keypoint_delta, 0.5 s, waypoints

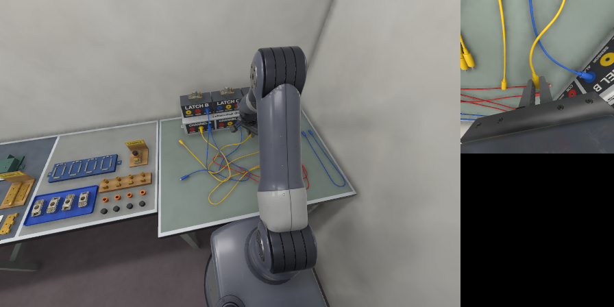R 105 687 599, 17 97 19, -77 0 64, 11. Base. Camera 753, 0 82 57, 100 0 0

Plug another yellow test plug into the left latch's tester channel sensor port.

R447504512452500535460500493 B500500500
